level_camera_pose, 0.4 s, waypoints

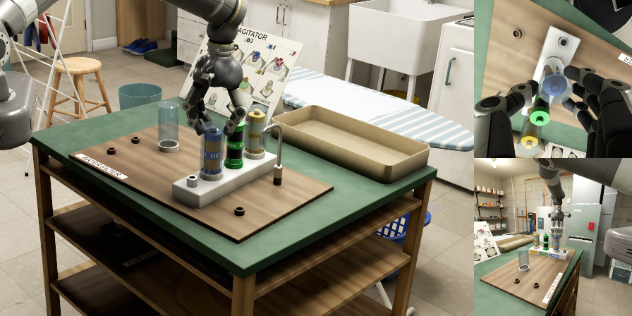R -24 563 1427, -3 100 1, -94 -3 35, 54, tips 0 -35 176, 30 25 177, 0 42 179, -30 29 177. Base. Camera 754, 2 41 91, 100 -5 0
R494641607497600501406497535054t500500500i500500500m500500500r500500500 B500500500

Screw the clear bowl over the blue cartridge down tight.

R494641607497600501407497536065t500493499i500511500m500507499r500510500
